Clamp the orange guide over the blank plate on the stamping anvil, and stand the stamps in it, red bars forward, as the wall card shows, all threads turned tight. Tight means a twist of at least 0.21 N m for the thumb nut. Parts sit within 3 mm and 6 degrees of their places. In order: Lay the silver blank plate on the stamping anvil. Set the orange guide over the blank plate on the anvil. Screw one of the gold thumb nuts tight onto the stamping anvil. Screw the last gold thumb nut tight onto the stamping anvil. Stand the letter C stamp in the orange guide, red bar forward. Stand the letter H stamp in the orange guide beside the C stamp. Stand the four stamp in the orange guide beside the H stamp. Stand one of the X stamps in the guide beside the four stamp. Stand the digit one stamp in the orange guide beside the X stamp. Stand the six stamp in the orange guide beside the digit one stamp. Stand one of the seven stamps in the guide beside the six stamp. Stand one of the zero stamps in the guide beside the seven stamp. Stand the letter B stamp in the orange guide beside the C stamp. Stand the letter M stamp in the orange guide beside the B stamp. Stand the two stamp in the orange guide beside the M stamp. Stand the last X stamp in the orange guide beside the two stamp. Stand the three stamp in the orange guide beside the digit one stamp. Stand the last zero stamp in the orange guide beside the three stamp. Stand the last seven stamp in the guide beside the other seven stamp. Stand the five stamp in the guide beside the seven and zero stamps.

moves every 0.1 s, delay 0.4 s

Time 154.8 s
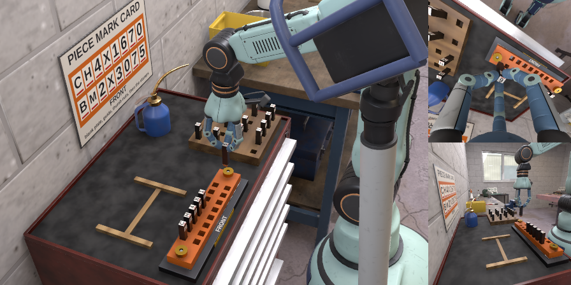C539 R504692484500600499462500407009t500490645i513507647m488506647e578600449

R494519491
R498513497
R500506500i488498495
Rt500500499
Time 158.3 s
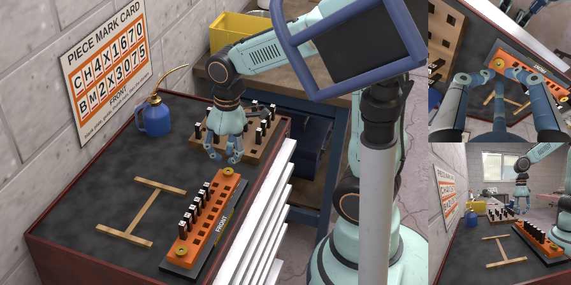C539 R507702490499600497465496406020t500482647i516509646m484509647e573600451

R524505538
R519508531
R512510519
R505510509
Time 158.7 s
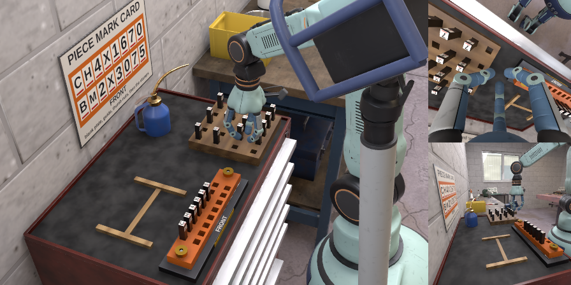C539 R519703511499600498463498407021t500482647i516509646m484509647e569601453

R502506503
hold
hold
hold
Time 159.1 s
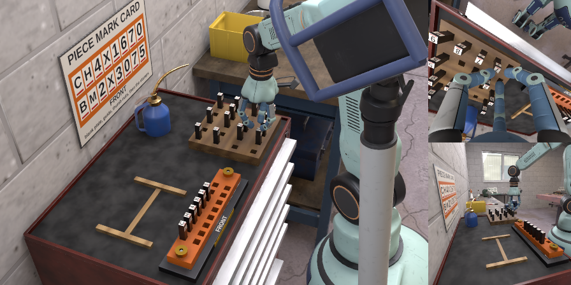C539 R527706524499600499462498407021t500482647i516509646m484509647e565602459

hold
R500506500500501499500t500505500i496498500m505497500
R500512500
R500512500500501499500t500505500i496498500
R500509500t500505500
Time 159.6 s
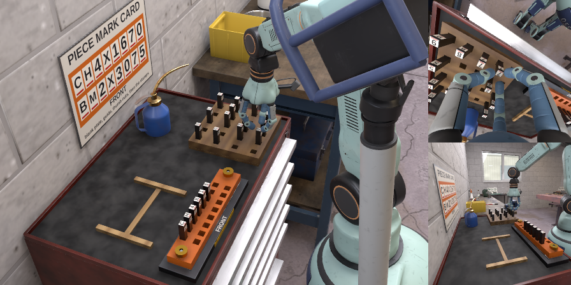C539 R528707525500600499462499407021t500482647i516509646m484509647e565602459

Rt500502499i496498498m505498498
Rt500504497i492496496m509496495
Rt500505497i490495495m511495494
R500499500
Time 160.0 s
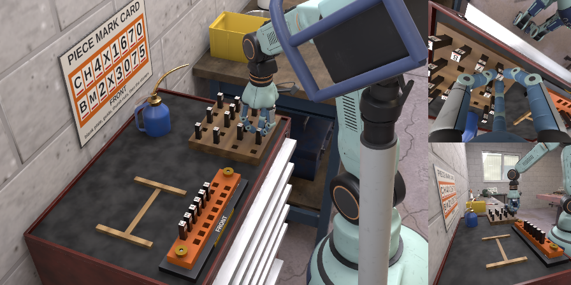C539 R528711525501600499461500408014t500486647i514507647m487507647e564602461

R500490500t500504498i490497495m509496495
R499480500
R498468498
R496460494i491497496
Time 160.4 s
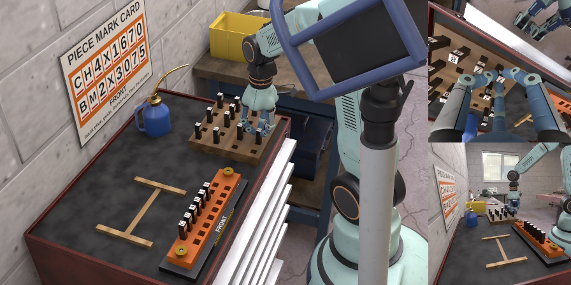C539 R528712525501600500461500408011t500488646i513506647m488506647e563602462

R490464484
R483474473
R476486463499499500500
R472495457499499501500
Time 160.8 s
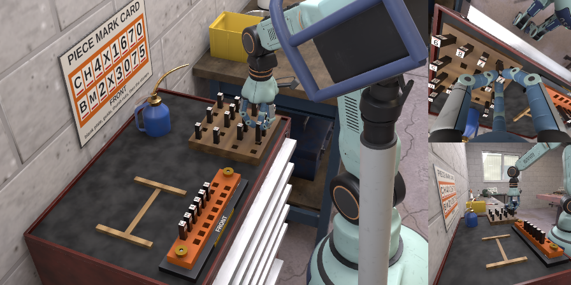C539 R527701524501600500461500408010t500488646i513506646m487506646e567601456

R470499454m510497496
R471500454498500501500
R471501454
R471501454498499501500
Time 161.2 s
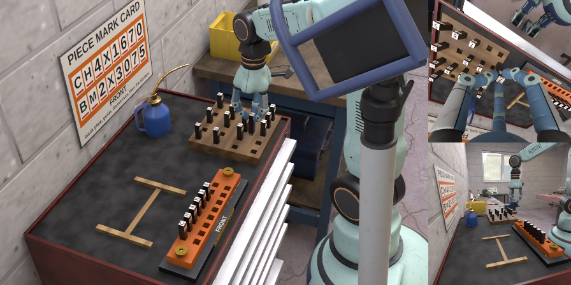C539 R521692514501600500462500408011t500488646i513506646m487506646e571600450

R471502455
R473504459
R479512469
R487520480
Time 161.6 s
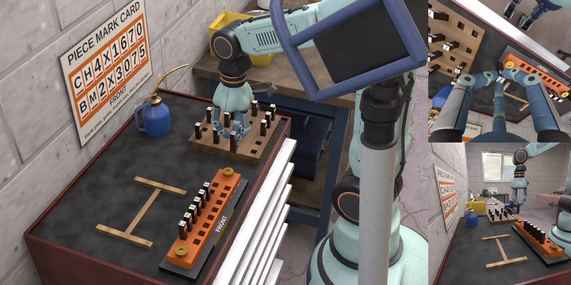C539 R508692494501600499462500408011t500488646i513506646m487506647e576600449

R494519490
R498513496499500501500i490498495m511497495
R500507499
hold
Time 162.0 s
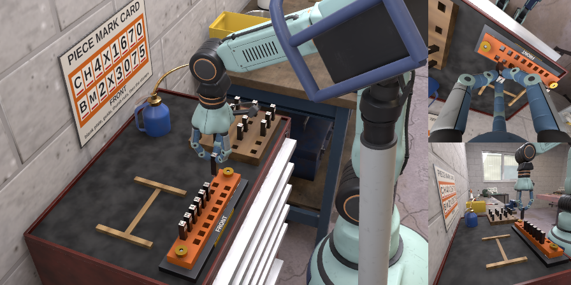C539 R498694477500600499463499407011t500489646i513506646m488506647e574600451

hold
Rm510498495
hold
Rt500503499
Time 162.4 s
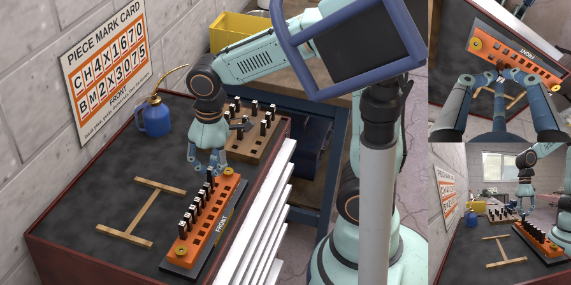C539 R496700474500600498463498407011t500489646i513507646m488506647e572600453

hold
hold
R500502501498498501500
R501505502497497502500
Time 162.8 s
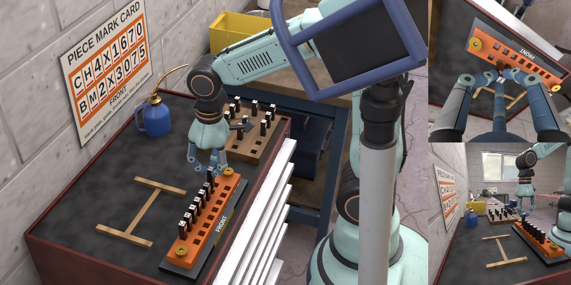C539 R496700474500600498463498407011t500489646i513507646m488506647e572600453

R501508501
R501510500
R500511500
R500511500
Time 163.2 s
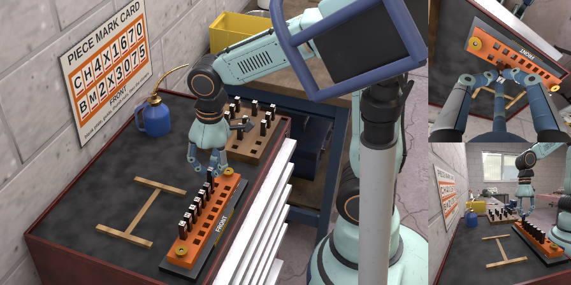C539 R496701474499600496464496407011t500489646i513507646m488506647e571600453

R500509500i490498496
R500505500
R500502500
hold
